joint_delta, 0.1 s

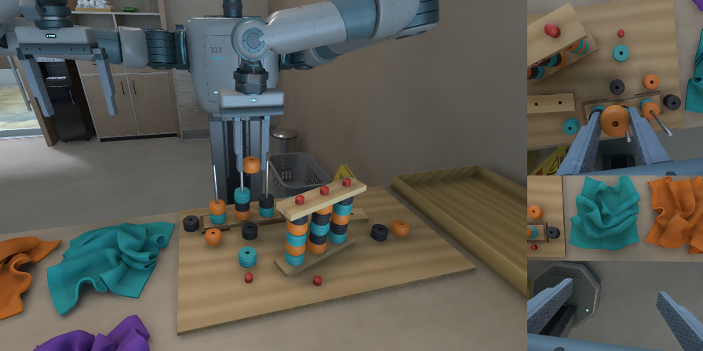R joints 104 68 -77 126 -70 107 -118, 434 -358 312, 0 0 -100, 0 -100 0, 128. L joints 107 20 -102 109 -77 79 -86, 528 23 206, 1 0 -100, 14 -99 1, 42. Torso joints 692. Base. Camera 1102 -14 495, -87 10 -48, 11 99 2

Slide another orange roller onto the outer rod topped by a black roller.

R500500500500499500500500 L525553501591514501534490 B500500500
